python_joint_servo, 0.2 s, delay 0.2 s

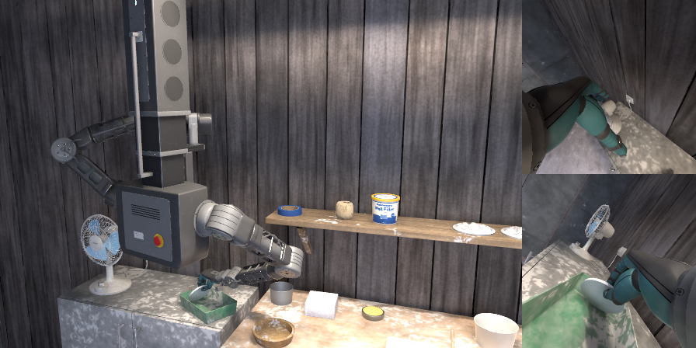R joints 52 25 -105 95 -151 -6 -160, 333 148 94, 4 57 -82, 6 82 57, 5, tips 14 41 123, 17 61 125, 4 60 122, -12 58 120. L joints 37 136 22 125 -61 110 -67, 256 357 711, 29 -1 -96, -15 -99 -3, 96, tips 15 12 123, 21 -106 124, 4 -106 125, -13 -107 122. Torso joints 535. Base. Camera -1011 -1137 952, 81 57 -17, 57 -82 -1
right.servo_j([0.905, 0.439, -1.827, 1.662, -2.638, -0.103, -2.798])
right.gripper.move(0.005)
right.move_thumb(0.014, 0.041, 0.123)
right.move_index(0.017, 0.061, 0.125)
right.move_middle(0.004, 0.060, 0.122)
right.move_ring(-0.012, 0.058, 0.120)
left.servo_j([0.653, 2.380, 0.384, 2.188, -1.068, 1.926, -1.174])
left.gripper.move(0.096)
left.move_thumb(0.015, 0.012, 0.123)
left.move_index(0.021, -0.106, 0.124)
left.move_middle(0.004, -0.106, 0.125)
left.move_ring(-0.013, -0.107, 0.122)
torso.move(0.535)
base.move(0.000, 0.000, 0.000)

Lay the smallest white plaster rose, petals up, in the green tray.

right.servo_j([0.900, 0.436, -1.826, 1.654, -2.640, -0.107, -2.800])
right.gripper.move(0.000)
right.move_thumb(0.019, 0.070, 0.109)
right.move_index(0.020, 0.037, 0.114)
right.move_middle(0.004, 0.056, 0.120)
right.move_ring(-0.013, 0.057, 0.120)
